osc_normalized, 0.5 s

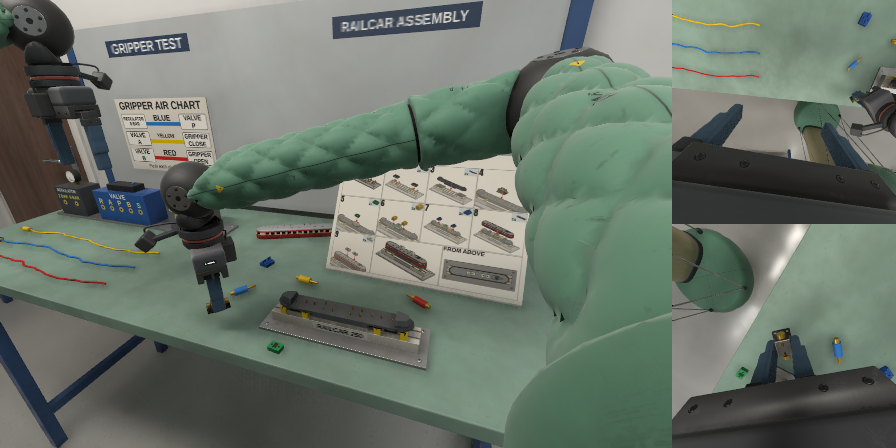R 469 251 58, 0 -1 -100, 58 81 0, 20. L 454 506 298, 0 0 -100, 0 -100 0, 110. Base. Camera 156 -158 405, 81 42 -40, 45 -89 -3

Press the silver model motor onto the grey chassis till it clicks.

[0.177, -0.447, 0.248, 0.001, -0.001, -0.479, 0.83, -0.001, -0.005, 0.002, 0.000, 0.000, 0.000, -1.00, 0.000, 0.000, 0.000]
